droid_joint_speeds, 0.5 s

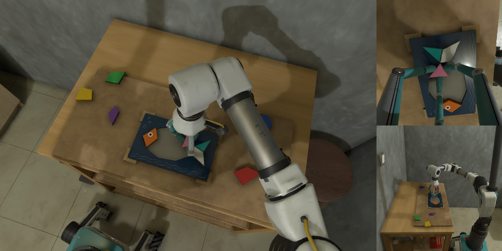R joints 103 53 -81 105 -87 100 81, 527 -196 39, 0 -1 -100, -88 48 0, 21, tips 0 -16 199, 15 9 200, -15 9 199. Torso joints 198. Base. Camera 292 -288 734, 37 15 -92, 44 -90 3

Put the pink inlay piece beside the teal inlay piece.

[0.00, 0.00, 0.00, 0.00, 0.00, 0.00, 0.00, 0.97, 0.000, -0.007, 0.002, 0.008, 0.005, 0.003, -0.008, 0.004, 0.003, 0.000, 0.000, 0.000, 0.000]
